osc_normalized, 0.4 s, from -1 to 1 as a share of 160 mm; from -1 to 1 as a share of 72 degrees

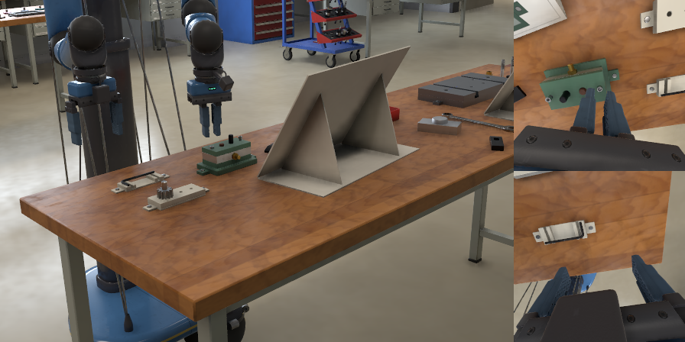R 400 -337 131, 0 0 -100, 0 -100 0, 94. L 494 -86 102, 0 0 -100, -39 -92 0, 16. Base. Camera 1734 -1095 571, -69 64 -34, 69 73 -3

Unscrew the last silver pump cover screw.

[0.000, 0.000, 0.000, 0.000, 0.000, 0.000, -1.00, 0.001, -0.002, -0.155, 0.000, 0.000, 0.000, 0.65, 0.000, 0.000, 0.000]
